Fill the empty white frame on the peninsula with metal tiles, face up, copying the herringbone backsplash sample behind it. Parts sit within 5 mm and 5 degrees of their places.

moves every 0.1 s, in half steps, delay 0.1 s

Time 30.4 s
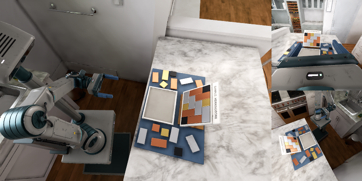C560 R469661346598507484485489402110e412606283

hold
B496500505
B485500516
B470499534
B455498550
B445497562
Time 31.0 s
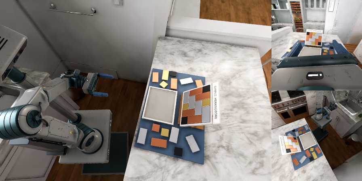C560 R455661351599507492493489401110e403606283

R496500501 B439496567
R497500500 B437496570
B439496566
B446497558
B457498547
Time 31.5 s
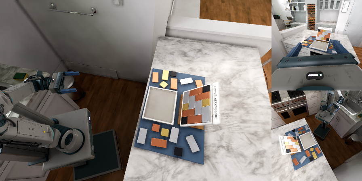C560 R408661357599506515516489402110e374606280

R506500500 B470499531
B486499515
B499499507
R507502502 B509500513
B515500527
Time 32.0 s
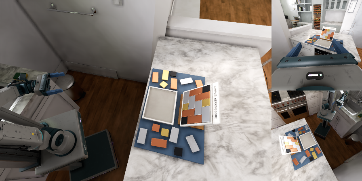C560 R397661357597507521522489403110e367606277

B520500543
B525501554
B531501564
B535502572
B538503578
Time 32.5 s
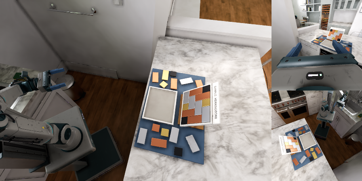C560 R395661368592507539540489409110e381606285

R499500501 B541503584
B542503584
B542503584
B541504584
B540503580
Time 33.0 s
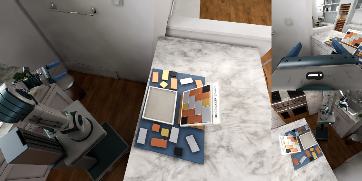C560 R389661383578507562562489422110e395606297

B537503573
B533503564
B528502556
B523502543
R501500499 B517501530
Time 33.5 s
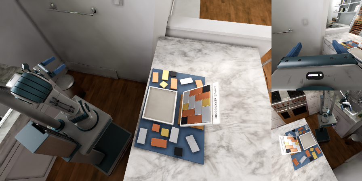C560 R380661394561507579579489439110e407606314

B510501520
B504501506
R501498499 B500501493
B500501479
B500501464
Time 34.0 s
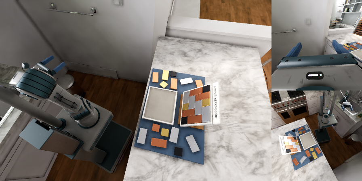C560 R379661397558507581581489442110e410606318

B500501451
B500501440
B500501432
B500501425
R501500501 B500501420
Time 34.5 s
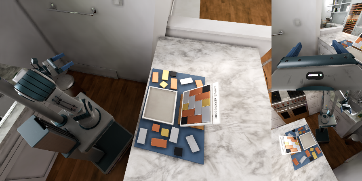C560 R395661400573507568568489428110e410606316

B500501419
B500501420
B501501424
B501501431
B501501441
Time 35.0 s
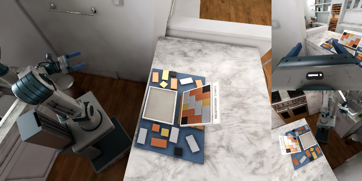C560 R417661398589507545546489412110e408606314

B500501452
R499500499 B500501465
B500501479
hold
R497500500
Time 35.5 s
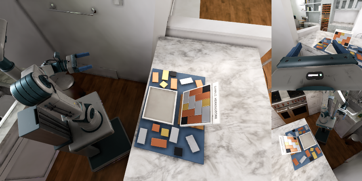C560 R428661395594507533533489406110e408606313

hold
hold
hold
B500500500
hold
Re514498509
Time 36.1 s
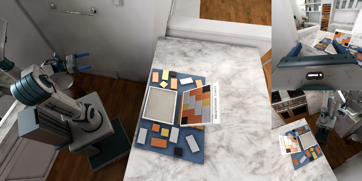C560 R428661395594507533534489406110e408606313

Re522496515
Re524498516
Re518498513
Re517498512
hold
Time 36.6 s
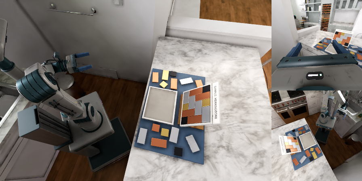C560 R427661395594507533534489406110e413606316

Re515498513
hold
Re517500515
hold
Re517500512
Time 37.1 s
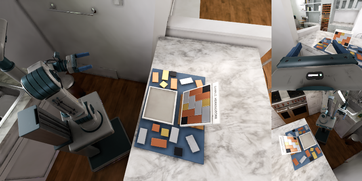C560 R428661395594507533533489406110e416606319

hold
R510502505500502503460e512500510
R531508512500506506460e510500507
R557516520498510510468
R584522525498516516500
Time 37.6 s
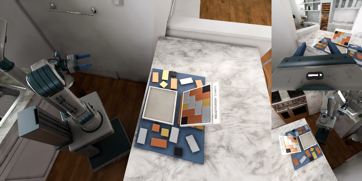C560 R431662397595509531531490406070e419606321

R600526524499518520500
R607526520499518523500
R609526510499518523500
R609526499501520521500
R608528486501520518500
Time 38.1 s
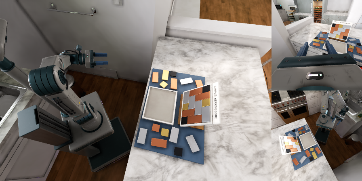C560 R458668402595526514517493402060e420606321

R605528475501518518500
R603528463504516518500
R599528453504516518500e517502481
R595528443504516516500
R588528436502514514500
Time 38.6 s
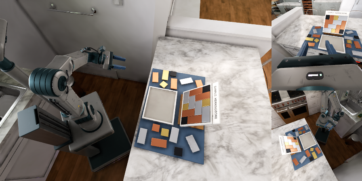C560 R484675393591541500502496400060e422606318

R583526427503512511500
R576526420503510511500
R572528416503510511500
R566526413503510509500e510508458
R560526410501508507500e510508455
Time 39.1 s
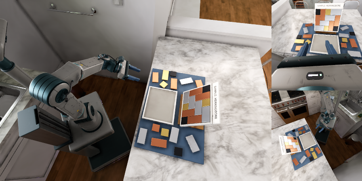C560 R503682376586550492492498400060e424607311

R558526407503508506500e505510453
R554524402503508506500
R549526404503506506500
R546526401503506506500e497510459
R544526401501506504500e498510460
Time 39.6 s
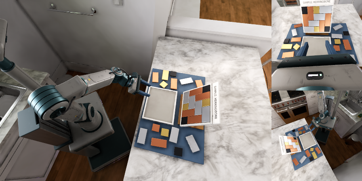C560 R518689352583555488486499401060e424609300

R542524399501504504500e497512462
R539526399501504504500e495512463
R537526396e498514463
R535528398501504501500e501516460
R532528398e505520453
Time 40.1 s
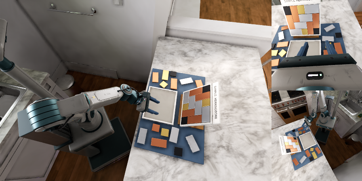C560 R530696323580558485482500402060e424613288

R530530398500502503500e507526446
R528532396500502503500e509540428
R530536398e509550420
R527542400e509552422
R524548403500502500500e509554428
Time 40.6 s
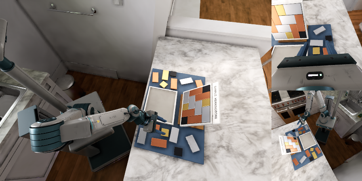C560 R538705296579560484480500402060e426624270

R519550416e512554434
R514552440e514552442
R508540468e512540458
R503522489e508522479
Re502506496
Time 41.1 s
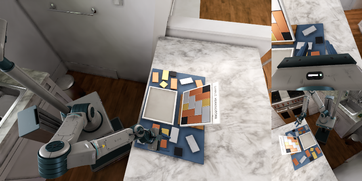C560 R542716281578560484480500402060e429634258

hold
hold
hold
R513512496
R527526491
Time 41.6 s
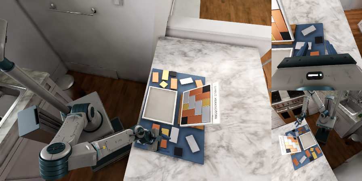C560 R543717280578560483479500402060e430636257

R546540484
R553550480
R554560482500502500500
R547566483
R531560490
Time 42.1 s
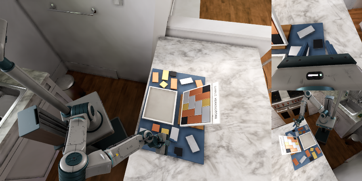C560 R556731276578560483478500402060e443650250

R514548495
R504526499
hold
hold
hold
hold
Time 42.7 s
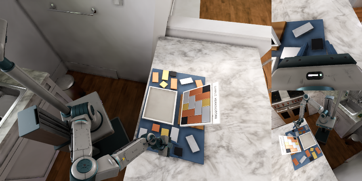C560 R557738275578560483478500402060e447656247

R516514496
R527528494
R527528494
R511518497
R501504499500500497500
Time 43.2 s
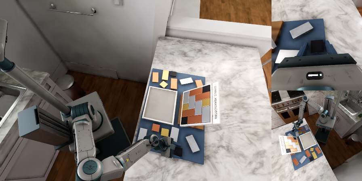C560 R562742274578560483478500402060e451661246

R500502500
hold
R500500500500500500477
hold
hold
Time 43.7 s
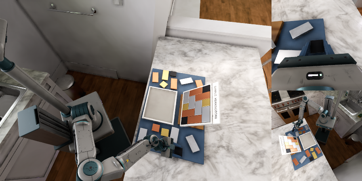C560 R562743274579559483479500402048e451663245

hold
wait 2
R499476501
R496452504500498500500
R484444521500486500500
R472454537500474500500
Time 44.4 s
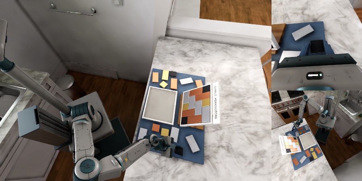C560 R561736274579559484480500402049e449658247

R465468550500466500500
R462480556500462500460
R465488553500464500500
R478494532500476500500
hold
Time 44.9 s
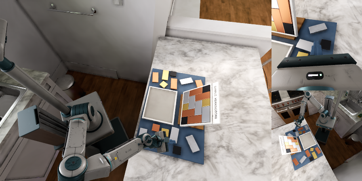C560 R552730287580559508510500400000e438649248

hold
R504498493500506500500
R507498485500514500540
R512506475500524500540
R516516468500530500540
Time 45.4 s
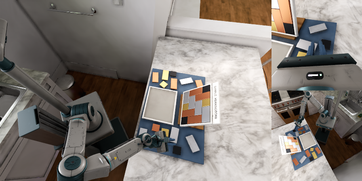C560 R553730285580559504505500400031e439649249

R518524464500532500520
R518528467500530500500
R514528471500526500500
R510526479500520500500
R506516489
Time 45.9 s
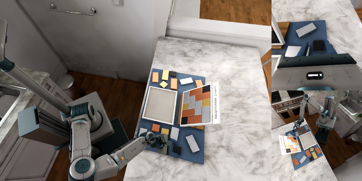C560 R557737277579559482478500402060e447657247

R502506496500504500500
hold
hold
R516516496
R530528494
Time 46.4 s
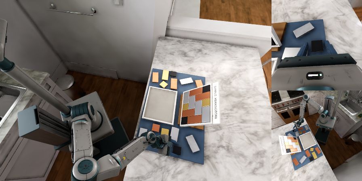C560 R558738276578559481476500403060e448658246

R526528495
R511516497
hold
hold
R501500501
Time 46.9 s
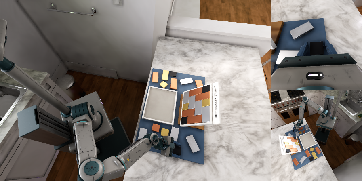C560 R562743275578559481476500403060e452663246

R501498501499500501477
hold
R500500500500500500500
hold
hold
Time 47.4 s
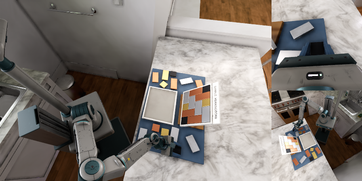C560 R562743275578559481476500403048e452663246

hold
R500476500
R497454503500498500500
R484444521500486500500
R472454540500472500500
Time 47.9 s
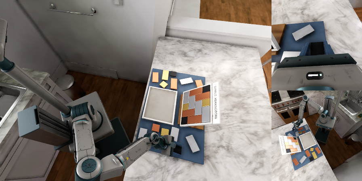C560 R562737276578560482478500403048e451659247

R465468550500464500500
R463480554500462500500
R462486556500462500500
R462490556500462500500
R459492555500462500500
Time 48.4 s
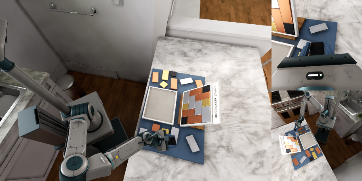C560 R552730289580560507509499400048e440650249

R459492555500460500500e469492496
R460494554501460501500
R463496554503462500500
R462498556500462500500
R460498554500462500500
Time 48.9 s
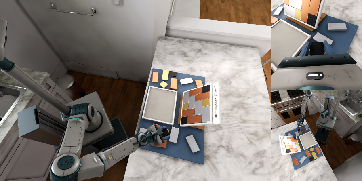C560 R542729303573560533542500409048e434647249

R460498554500462500500
R462500556500462500500e507478519
R462500556500462500500e514476523
R460500554500462500500e516476526
R460504554500462500500e521480522
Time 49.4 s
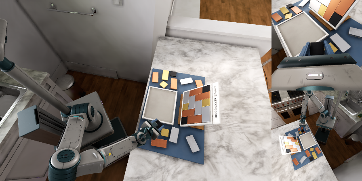C560 R531729318556560557572499431048e435640254

R460506554500460500500e526482525
R460506554500460500500e530482526
R459508553501462501500e532486525
R459510553500462500500
R462514550500462500500
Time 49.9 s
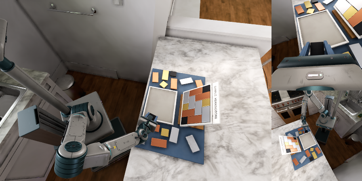C560 R520731332533560573591499459048e442637260

R469520543500470500500e539504515
R476524533500478500500e536504515
R485516517500488500500e524502511
hold
hold
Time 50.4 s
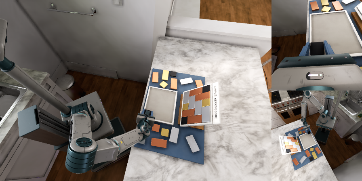C560 R515735339520560577597499476048e449638263

R500500500
R501502501
R503512503501498501500
R504522504
R504526504499498501500
R501522501
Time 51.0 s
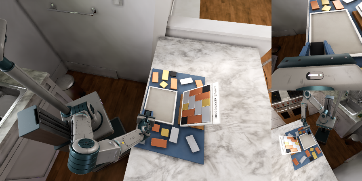C560 R516737339519560578597500476048e451640262

R500512500
R500504500500500500510
R500500500500500500508
hold
hold
